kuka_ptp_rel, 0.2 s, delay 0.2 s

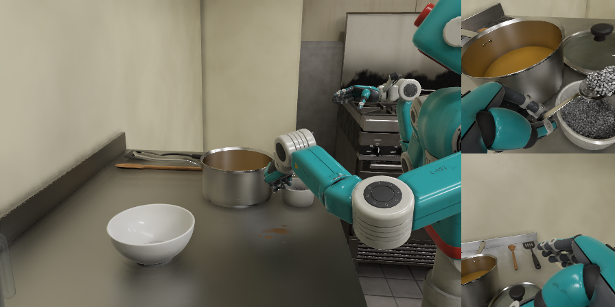R joints -8 32 88 143 -85 86 -126, 209 -289 205, 67 61 -41, 73 -62 28, 63, tips 10 -8 81, 14 69 82, 3 70 83, -8 70 80, -19 69 68. L joints 72 25 -64 93 80 -61 43, 365 -51 68, -39 -47 -79, -85 51 12, 0, tips 11 -26 82, 13 -33 81, 4 -23 58, -7 -27 71, -12 -22 41. Torso joints 356. Camera 396 754 396, 11 -94 -31, -99 -11 0

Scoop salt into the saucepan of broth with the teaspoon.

L: PTP_REL {A1 0.19, A2 -0.08, A3 0.08, A4 -0.07, A5 0.12, A6 -0.17, A7 0.05}
